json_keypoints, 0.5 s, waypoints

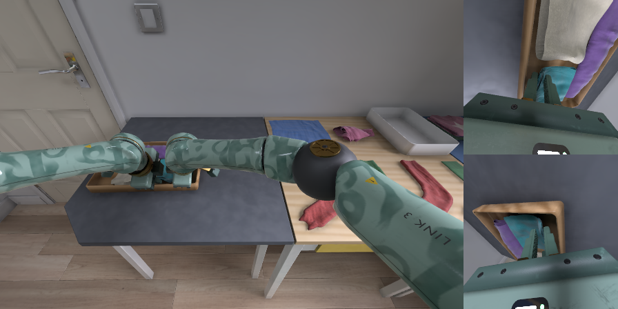R 604 160 38, 44 24 -86, -89 -2 -46, 14. L 600 242 32, 43 -1 -90, 90 0 43, 14. Base. Head 0 42. Camera 192 0 502, 74 0 -67, 0 -100 0
{"right": {"points": [551.3, 131.2, 141.2, 619.5, 160.4, 45.4, 589.2, 159.6, 29.7]}, "left": {"points": [547.7, 243.3, 140.0, 615.2, 242.3, 39.3, 584.4, 242.2, 24.5]}, "base": [0.0, 0.0, 0.000], "head": [-0.002, 0.733]}

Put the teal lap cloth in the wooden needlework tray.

{"right": {"points": [544.1, 127.2, 155.9, 612.4, 156.4, 60.1, 582.2, 155.7, 44.4]}, "left": {"points": [540.5, 243.5, 155.1, 608.0, 242.6, 54.5, 577.3, 242.5, 39.6]}, "base": [-0.1, 0.0, 0.000]}
